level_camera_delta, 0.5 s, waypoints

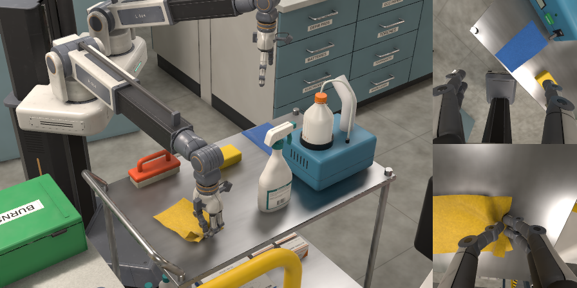R -34 1152 1253, -1 100 2, 71 2 -71, 0, tips 0 -9 146, 12 5 148, -12 4 148. L 149 941 1783, 0 100 0, -18 0 -98, 126, tips 0 75 145, 12 -74 147, -12 -74 147. Camera 2020, -1 57 82, 100 1 0

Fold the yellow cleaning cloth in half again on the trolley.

R497485503496500497501t500508497i500493497m500494497 L500500499
